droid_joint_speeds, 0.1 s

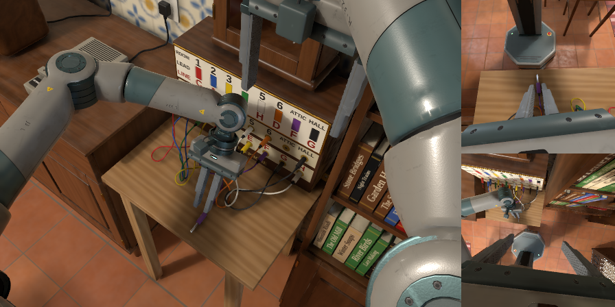R joints 143 13 -104 66 -42 110 -127, 530 -60 549, 0 0 -100, 6 -100 0, 128. L joints 92 28 -99 91 -64 92 -109, 536 123 66, -44 -5 -90, -17 98 3, 20. Torso joints 522. Base. Camera 183 -230 917, 48 37 -79, 64 -77 3

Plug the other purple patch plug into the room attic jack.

[0.00, 0.00, 0.00, 0.01, 0.00, -0.01, 0.00, 0.00, -0.02, -0.02, 0.00, -0.02, -0.01, 0.01, -0.01, 0.85, 0.002, 0.000, 0.000, 0.00]
